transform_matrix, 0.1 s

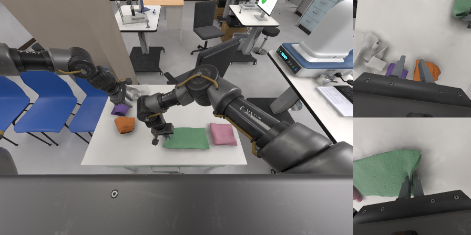R 397 51 820, 0 -23 -97, 0 97 -23, 8. L 548 261 952, 15 -26 -95, -99 -7 -14, 35. Base. Camera 119 1 1471, 53 0 -85, 0 -100 0
right matrix: -1.000 0.001 0.002 0.397 0.001 0.973 -0.232 0.051 -0.003 -0.232 -0.973 0.820; gripper: 0.008
left matrix: 0.033 -0.988 0.150 0.548 -0.962 -0.072 -0.263 0.261 0.271 -0.136 -0.953 0.952; gripper: 0.035
base: 0.000 0.000 0.000

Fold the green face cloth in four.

right matrix: -1.000 -0.008 0.000 0.398 -0.008 0.987 -0.163 0.044 0.002 -0.163 -0.987 0.836; gripper: 0.007
left matrix: 0.033 -0.988 0.150 0.548 -0.962 -0.072 -0.263 0.261 0.270 -0.136 -0.953 0.952
